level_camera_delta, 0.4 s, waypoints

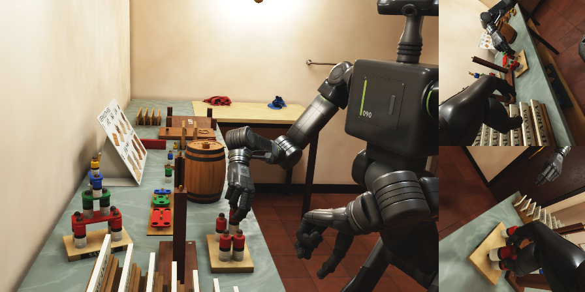R 71 499 1037, -27 95 -17, 30 -8 -95, 23, tips 15 27 125, 24 65 126, 6 65 125, -10 42 56, -22 41 51. L 202 421 683, -35 94 -4, 37 10 -92, 42, tips 15 -18 125, 24 -75 125, 6 -76 126, -10 -40 66, -21 -40 59. Base. Camera 602, 1 28 96, 100 -5 0

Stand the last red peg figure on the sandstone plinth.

R499515500500500500485t501514496i499493498m500494498r500499500l501500500 L500500500500500500501t500501500m500500500r500500500l500500500 B500500500
